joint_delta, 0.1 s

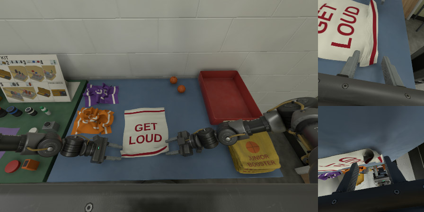R joints 62 37 -125 110 3 -2 -134, 340 -48 837, -2 83 -56, -100 -3 0, 54. L joints 59 59 -123 111 -1 12 -146, 314 201 837, 2 -83 -56, -100 -3 0, 47. Torso joints 824. Base. Head 0 54. Camera 123 0 1510, 58 0 -81, 0 -100 0

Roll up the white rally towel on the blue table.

R487489502480505504496492 L484482503484510496499498 B500500500 E500500
